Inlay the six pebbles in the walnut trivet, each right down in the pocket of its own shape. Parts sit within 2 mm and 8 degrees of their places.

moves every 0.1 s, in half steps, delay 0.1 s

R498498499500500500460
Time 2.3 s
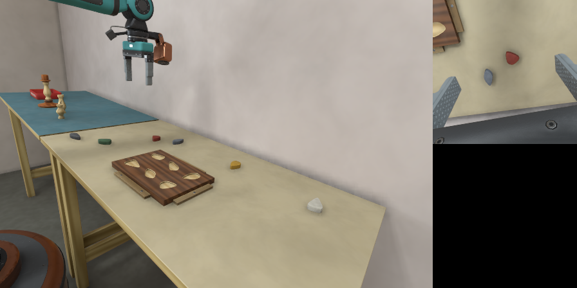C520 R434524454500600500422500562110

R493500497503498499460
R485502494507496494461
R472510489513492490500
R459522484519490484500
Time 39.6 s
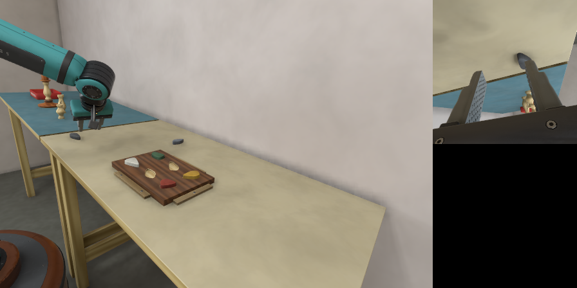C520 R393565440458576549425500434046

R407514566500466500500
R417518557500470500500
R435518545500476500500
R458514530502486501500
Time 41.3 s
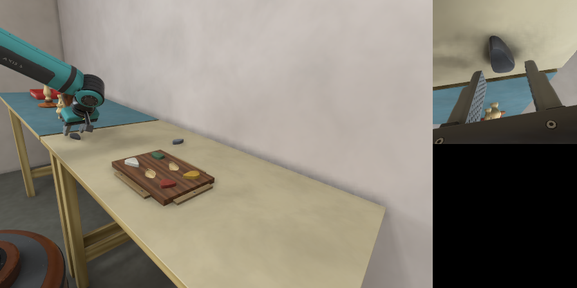C520 R369577458447576536444500417046

hold
hold
R501498498500500500477
hold
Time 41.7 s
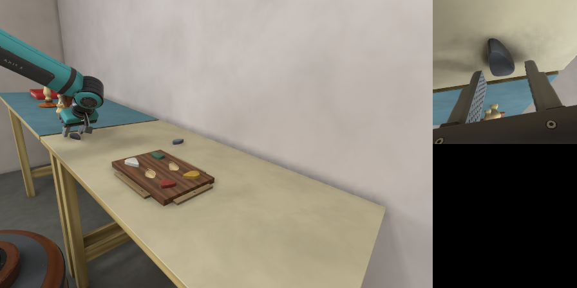C520 R368578458446576536444500417046

hold
hold
R498496499
R500484500500502500497
R503470499500504500500
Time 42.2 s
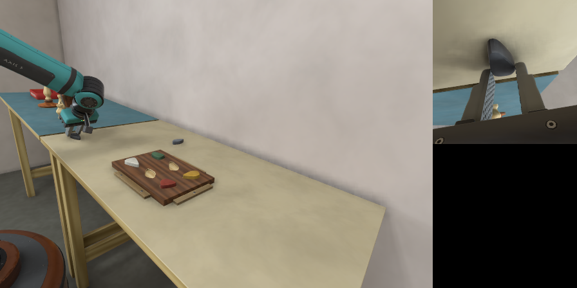C520 R368578458446576536444500417025

R511458494502512501500
R522454489502520501500
R533458487500532500500
R543466485500540500500
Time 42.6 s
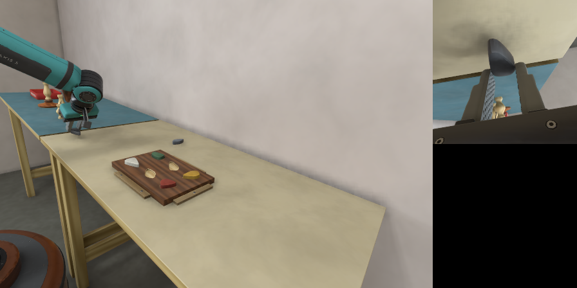C520 R370572457449576540438500421025

R545478484500544500500
R546488482500544500500
R548496483500544500500
R549498481501544498500
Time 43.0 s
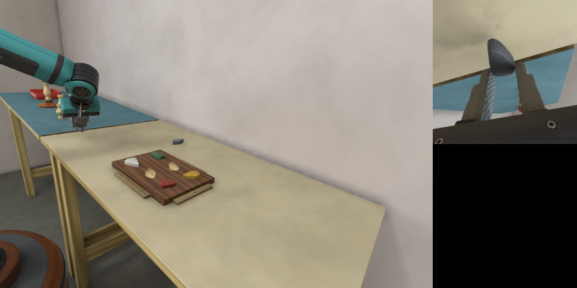C520 R378568455460576552420499440025

R549498481501546498500
R549498481499546497500
R549498481498546499500
R549498481500544500500
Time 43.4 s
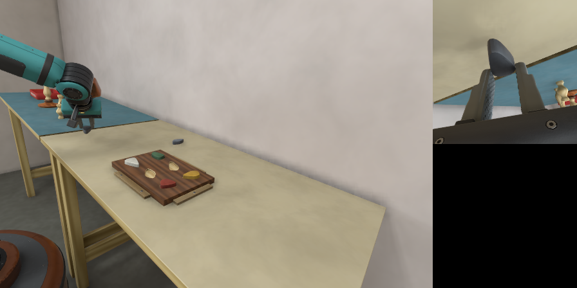C520 R387568451477576561406500465025

R549498479501544498500
R549498479501544498500
R550498477499546497500
R550498477500546500500
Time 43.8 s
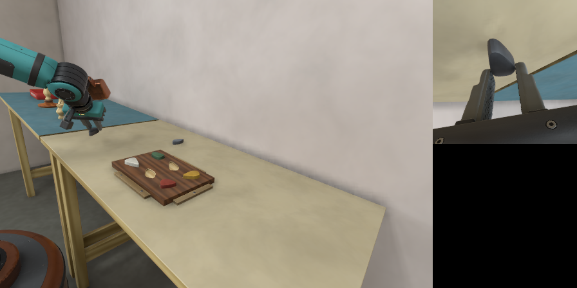C520 R397568448495576565400499493025

R548498476500546500500
R548498476500544500500
R548498476499544497500
R551498475499546497500
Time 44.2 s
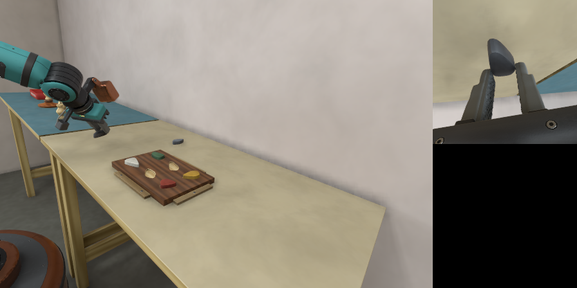C520 R406568444513576564402499522025

R549498474499546497500
R549498474500546500500
R549498474500544500500
R549498474498544499500
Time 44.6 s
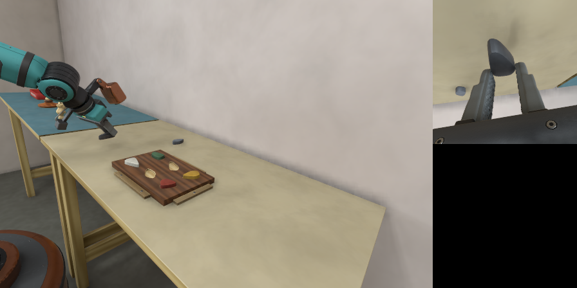C520 R415568439531576557413499549025

R547500474499544497500
R547500474499546497500
R548498472500546500500
R548498472500546500500
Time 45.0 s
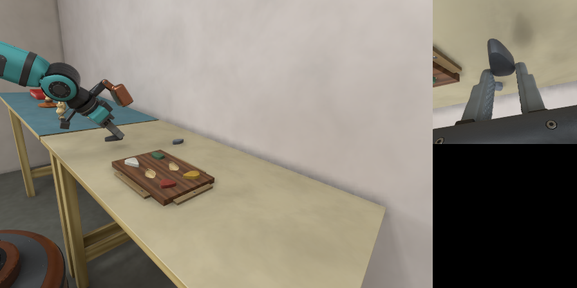C520 R424568434546576546430499571025

R548498472498544499500
R546498471499544497500
R546498471498546499500
R544498470498546499500
